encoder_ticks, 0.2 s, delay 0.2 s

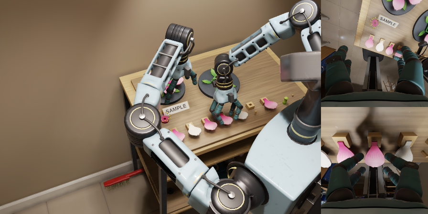R joints -63 144 36 107 -53 57 -28, 376 -181 64, -32 12 -94, -35 -94 0, 44, tips 19 -31 131, 19 30 131, -19 29 131, -19 -30 131. L joints 97 8 -82 74 -86 101 -23, 487 -20 255, 0 0 -100, 0 -100 0, 112, tips 19 66 131, 19 -66 131, -19 -66 131, -19 66 131. Torso joints 732. Base. Camera -89 569 1132, 48 -43 -76, -67 -74 -1
1331,3684,2456,3267,1445,2695,1726,44,19,-31,131,19,30,131,-19,29,131,-19,-30,131,3156,2135,1115,2889,1075,3193,1789,112,19,66,131,19,-66,131,-19,-66,131,-19,66,131,732,0,0,2048

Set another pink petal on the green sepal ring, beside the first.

1310,3691,2451,3257,1437,2676,1722,44,19,-31,131,19,29,131,-19,30,131,-19,-29,131,3156,2135,1115,2890,1075,3193,1789,112,19,66,131,19,-66,131,-19,-66,131,-19,66,131,732,0,0,2048
